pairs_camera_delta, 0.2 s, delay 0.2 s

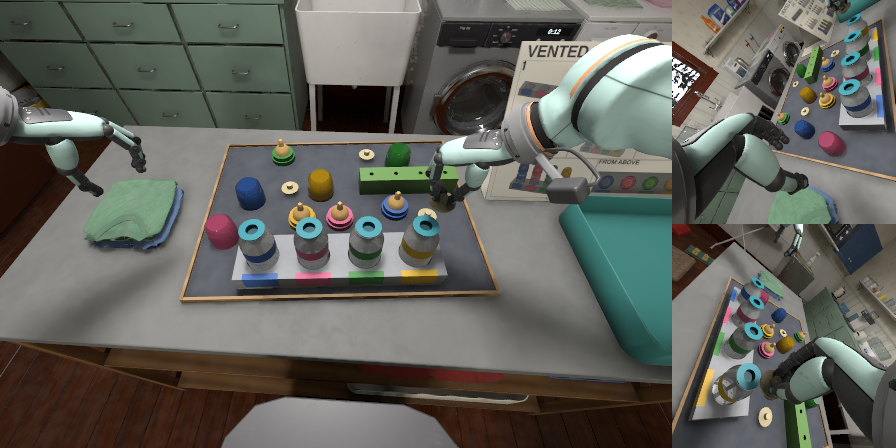R 157 -41 413, 1 59 81, -84 -43 33, 4, tips 12 30 105, 17 49 106, 4 45 104. L -300 -66 396, 1 59 81, -63 64 -45, 46, tips 12 -10 105, 18 -68 105, 3 -69 105. Base. Head 3 45. Camera 493, -1 -59 -81

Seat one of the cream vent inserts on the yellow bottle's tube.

R: position x=-17 y=+18 z=+0 rotation rx=-0.4 ry=-5.4 rz=-7.0 grip=-4 thumb thumb_x=+2 thumb_y=+10 thumb_z=-2 index index_x=+0 index_y=-9 index_z=-3 middle middle_x=+0 middle_y=-2 middle_z=-1 | L: position x=+0 y=+0 z=+0 thumb thumb_x=+0 thumb_y=+1 thumb_z=+0 index index_x=+0 index_y=+0 index_z=+0 middle middle_x=+0 middle_y=-1 middle_z=+0 | base forward=+0 left=+0 turn_left=+0.0
